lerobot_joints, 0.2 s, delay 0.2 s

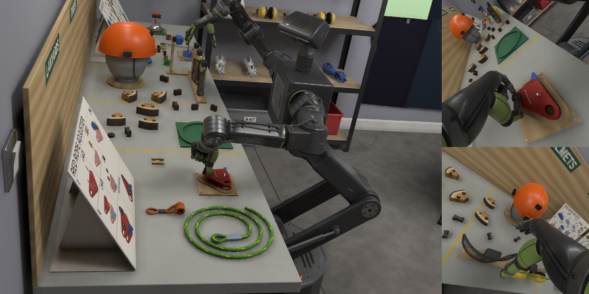R joints 123 67 -74 113 -89 104 -130, 395 -304 1080, 0 1 -100, 100 -9 0, 96, tips 15 -12 123, 21 106 124, 4 106 125, -13 107 122, -28 104 102. L joints 124 78 -120 74 133 -94 -88, 398 466 888, 1 -1 -100, -8 100 -1, 9, tips 18 -30 107, 17 -64 108, 6 -44 65, -10 -42 58, -22 -41 53. Torso joints 261. Base. Camera 570 1849 1659, -13 -89 -44, -99 9 12
{"right_j1.pos": 122.7, "right_j2.pos": 67.3, "right_j3.pos": -74.1, "right_j4.pos": 113.5, "right_j5.pos": -88.8, "right_j6.pos": 103.6, "right_j7.pos": -129.7, "right_grip.pos": 100, "right_thumb_x.pos": 15.0, "right_thumb_y.pos": -12.0, "right_thumb_z.pos": 123.1, "right_index_x.pos": 21.1, "right_index_y.pos": 105.7, "right_index_z.pos": 124.2, "right_middle_x.pos": 4.0, "right_middle_y.pos": 106.3, "right_middle_z.pos": 125.3, "right_ring_x.pos": -12.5, "right_ring_y.pos": 106.7, "right_ring_z.pos": 121.6, "right_little_x.pos": -28.1, "right_little_y.pos": 104.4, "right_little_z.pos": 102.2, "left_j1.pos": 123.9, "left_j2.pos": 78.3, "left_j3.pos": -120.2, "left_j4.pos": 74.4, "left_j5.pos": 133.3, "left_j6.pos": -93.7, "left_j7.pos": -88.0, "left_grip.pos": 10, "left_thumb_x.pos": 18.1, "left_thumb_y.pos": -29.9, "left_thumb_z.pos": 107.1, "left_index_x.pos": 17.5, "left_index_y.pos": -64.1, "left_index_z.pos": 108.3, "left_middle_x.pos": 6.4, "left_middle_y.pos": -44.3, "left_middle_z.pos": 65.2, "left_ring_x.pos": -10.2, "left_ring_y.pos": -41.8, "left_ring_z.pos": 57.9, "left_little_x.pos": -21.9, "left_little_y.pos": -40.7, "left_little_z.pos": 52.6, "t1.pos": 261.0, "forward.pos": 0.0, "left.pos": 0.0, "turn_left.pos": 0.0}

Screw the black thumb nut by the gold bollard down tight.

{"right_j1.pos": 122.8, "right_j2.pos": 67.1, "right_j3.pos": -74.0, "right_j4.pos": 113.2, "right_j5.pos": -88.8, "right_j6.pos": 103.8, "right_j7.pos": -129.8, "right_grip.pos": 100, "right_thumb_x.pos": 14.9, "right_thumb_y.pos": -12.0, "right_thumb_z.pos": 123.1, "right_index_x.pos": 21.1, "right_index_y.pos": 105.6, "right_index_z.pos": 124.3, "right_middle_x.pos": 3.9, "right_middle_y.pos": 106.3, "right_middle_z.pos": 125.3, "right_ring_x.pos": -12.6, "right_ring_y.pos": 106.7, "right_ring_z.pos": 121.6, "right_little_x.pos": -28.2, "right_little_y.pos": 104.3, "right_little_z.pos": 102.2, "left_j1.pos": 117.9, "left_j2.pos": 61.9, "left_j3.pos": -123.6, "left_j4.pos": 62.5, "left_j5.pos": 132.0, "left_j6.pos": -115.1, "left_j7.pos": -133.3, "left_grip.pos": 0, "left_thumb_x.pos": 19.1, "left_thumb_y.pos": -45.9, "left_thumb_z.pos": 99.1, "left_index_x.pos": 20.6, "left_index_y.pos": -48.3, "left_index_z.pos": 99.6, "left_middle_x.pos": 6.4, "left_middle_y.pos": -44.3, "left_middle_z.pos": 63.2, "left_ring_x.pos": -10.3, "left_ring_y.pos": -42.7, "left_ring_z.pos": 57.2, "left_little_x.pos": -21.8, "left_little_y.pos": -41.7, "left_little_z.pos": 52.3, "t1.pos": 259.8, "forward.pos": 0.0, "left.pos": 0.0, "turn_left.pos": 0.0}
